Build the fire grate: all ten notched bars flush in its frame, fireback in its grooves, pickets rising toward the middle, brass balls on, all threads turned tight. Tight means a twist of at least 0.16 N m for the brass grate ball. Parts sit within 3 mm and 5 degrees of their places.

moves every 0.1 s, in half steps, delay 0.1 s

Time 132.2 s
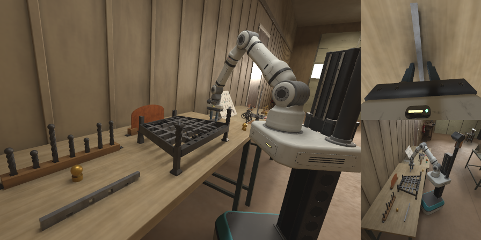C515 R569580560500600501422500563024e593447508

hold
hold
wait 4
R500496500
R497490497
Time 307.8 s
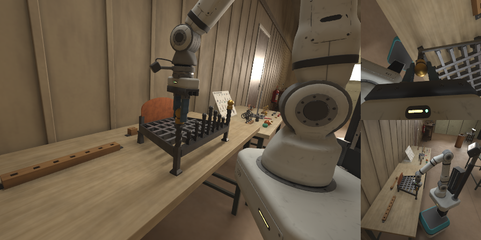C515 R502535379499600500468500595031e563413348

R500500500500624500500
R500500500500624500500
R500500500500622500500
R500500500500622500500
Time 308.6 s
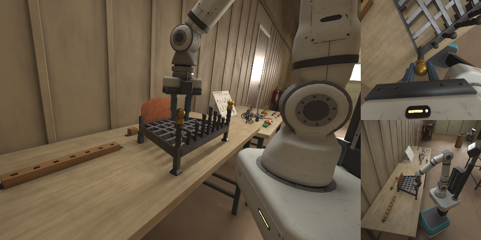C515 R502535379499600500599501510031e563413348

R500500500500624500500
R500500500500624500500
R500500500500622500500
R500500500500622500500
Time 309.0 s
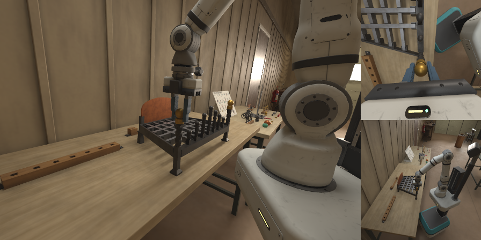C515 R502535379499600500570501429031e563413348

R500500500500624500500
R500500500500614500500
R500500500500590500500
R500500500500562500500
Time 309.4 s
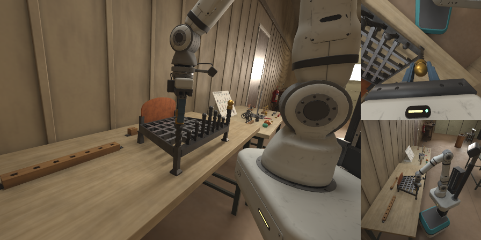C515 R502535379499600500494500400031e563413348

R500500500500532500500
hold
hold
hold
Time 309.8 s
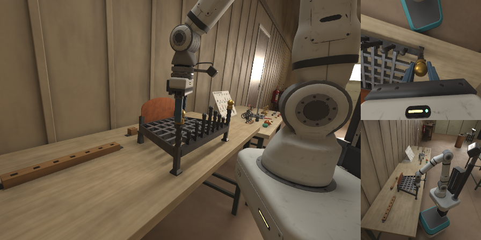C515 R502535379499600500473500404031e563413348

hold
R500502500
hold
hold
R500502500500500500510
R500502500500500500509
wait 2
R500500500500490500500
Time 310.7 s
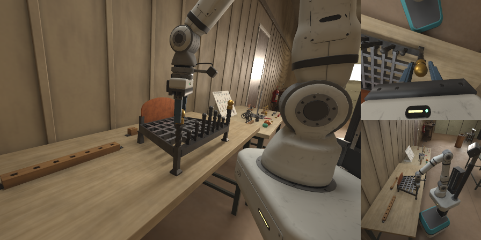C515 R502535379499600500473500404040e563413348

R500500500500466500500
R500500500500438500500
R500500500500408500500
R500500500500388500500
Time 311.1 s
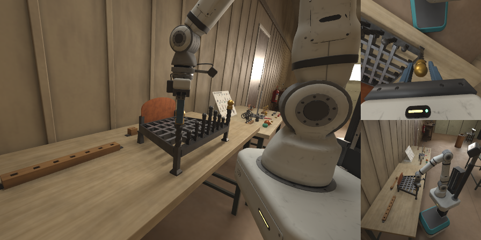C515 R502535379500600500515500401040e563413348

R500500500500378500500
R500500500500376500500
R500498500500378500500
R500498500498378499500
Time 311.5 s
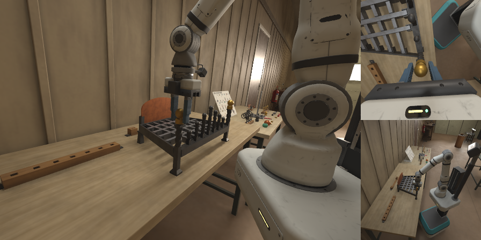C515 R502535379499600500586501450040e563413348

R500500500498378499500
R500500500500376500500
R500500500499376502500
R500500500500378500500
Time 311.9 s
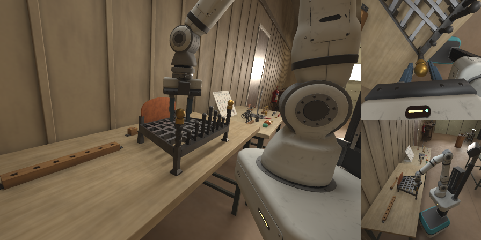C515 R502535379499600500593501536040e563413348

R500500500500378500500
R500500500500376500500
R502500501500378500500
R500500500500378500500
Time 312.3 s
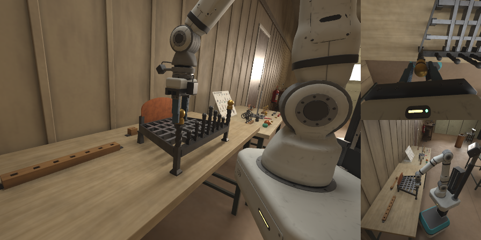C515 R502535379499600500531500595040e563413348

R500500500500376500500
R500500500500376500500
R500500500500378500500
R500500500500378500500
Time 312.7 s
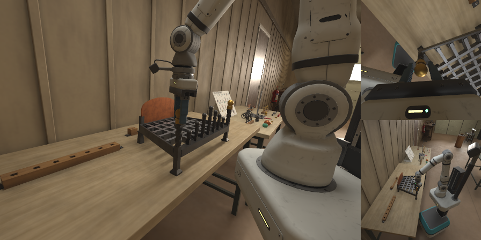C515 R502535379499600500445500583040e562413348

R500498500500378500500
R500498500500378500500
R500500500500376500500
R500500500500376500500
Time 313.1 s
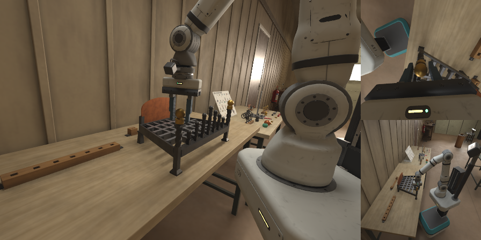C515 R502535379500600500400500509040e562413348

R500500500499378502500
R500500500499386502500
R502500501500410500500
R500500500500438500460
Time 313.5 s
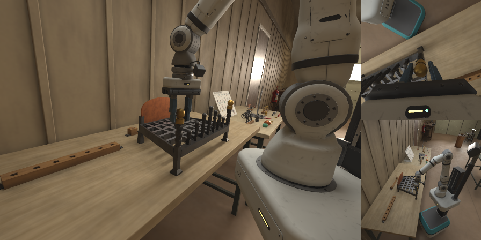C515 R502535380500600500424499435040e562413348

R500500500500470500500
hold
hold
R500500500500510500500
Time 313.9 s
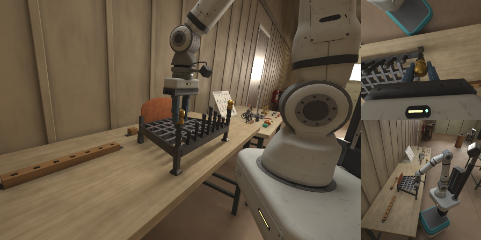C515 R502535379500600500433499425031e562413348

R500500500500532500500
R500500500500562500500
R500500500500592500500
R500500500500612500500
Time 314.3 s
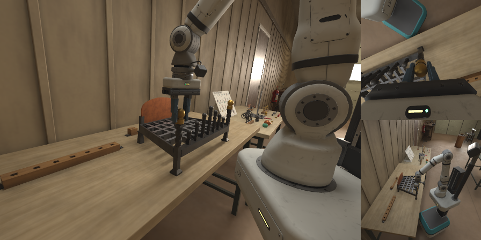C515 R502535379499600500409499459031e562413348

R500500500500622500500
R500500500500624500500
R500500500501622498500
R500500500501622498500
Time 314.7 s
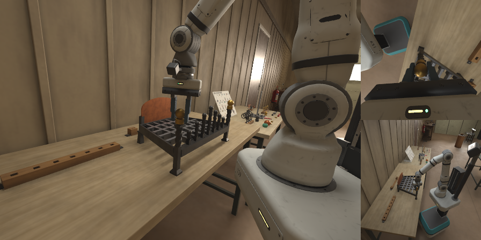C515 R502535379499600500411499545031e563413348

R500500500500624500500
R500500500500624500500
R500500500500622500500
R500500500500622500500
